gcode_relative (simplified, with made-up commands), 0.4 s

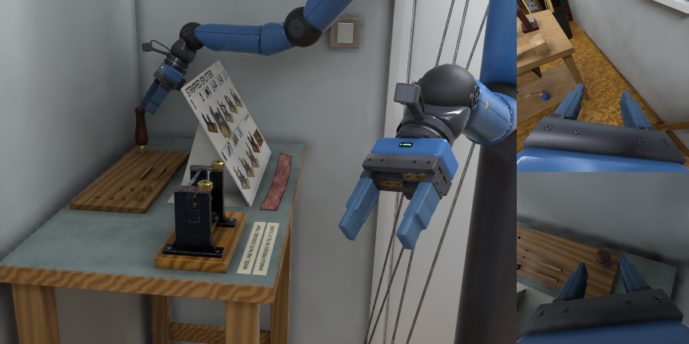R 643 -535 146, 57 8 -82, 13 -99 0, 59. L 431 532 231, 61 55 -57, 55 -81 -18, 66. Base. Camera 700 1122 514, -20 -92 -32, -98 21 1

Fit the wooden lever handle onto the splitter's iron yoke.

T1 G91 G1 X25.0 Y1.5 Z-37.7 A-0.6 B-0.2 C0.1 S50.7
